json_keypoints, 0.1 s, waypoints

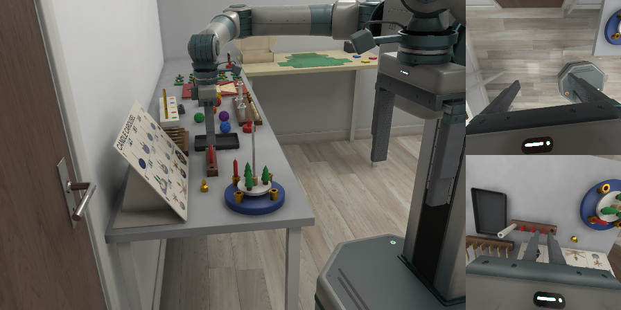R 609 -163 102, -1 0 -100, 14 99 0, 22. L 414 441 260, 0 0 -100, 0 -100 0, 128. Base. Camera 766 892 541, -18 -89 -42, -97 22 -4
{"right": {"points": [610.1, -163.1, 222.5, 606.6, -184.0, 102.5, 612.4, -142.6, 102.4]}, "left": {"points": [414.5, 441.1, 380.2, 414.2, 367.0, 260.3, 414.2, 515.0, 260.1]}, "base": [0.0, 0.0, 0.000]}

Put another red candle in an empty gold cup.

{"right": {"points": [610.7, -165.5, 212.8, 607.4, -186.7, 92.9, 613.1, -145.4, 92.7]}, "left": {"points": [414.1, 441.1, 380.2, 414.0, 367.0, 260.2, 414.0, 515.0, 260.2]}, "base": [0.7, 0.3, 0.000]}
